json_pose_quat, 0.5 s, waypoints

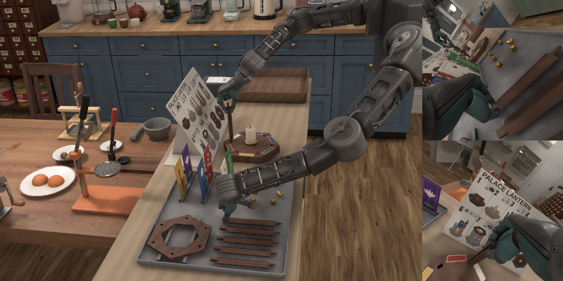R 610 -124 184, 0 -1 -100, 99 -17 0, 4, tips 15 36 124, 24 54 126, 6 55 125, -10 43 56. L 590 360 21, 26 -3 -96, 11 99 0, 1, tips 15 -35 125, 16 -57 126, 7 -43 68, -10 -41 60. Base. Camera 435 1578 988, 13 -87 -48, -99 -11 -7
{"right": {"position": [0.610, -0.124, 0.184], "rotation": [0.002, 0.765, 0.644, -0.004], "gripper": 0.004, "thumb": [0.015, 0.036, 0.124], "index": [0.024, 0.054, 0.126], "middle": [0.006, 0.055, 0.125], "ring": [-0.010, 0.043, 0.056]}, "left": {"position": [0.590, 0.360, 0.021], "rotation": [0.133, 0.052, 0.990, -0.008], "gripper": 0.001, "thumb": [0.015, -0.035, 0.125], "index": [0.016, -0.057, 0.126], "middle": [0.007, -0.043, 0.068], "ring": [-0.010, -0.041, 0.060]}, "base": [0.000, 0.000, 0.000]}

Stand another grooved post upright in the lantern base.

{"right": {"position": [0.609, -0.124, 0.174], "rotation": [0.003, 0.765, 0.644, -0.005], "gripper": 0.000, "thumb": [0.017, 0.046, 0.121], "index": [0.022, 0.046, 0.123], "middle": [0.006, 0.051, 0.123]}, "left": {"position": [0.579, 0.361, 0.068], "rotation": [0.072, 0.052, 0.996, -0.005], "thumb": [0.016, -0.042, 0.123], "index": [0.017, -0.050, 0.124]}}
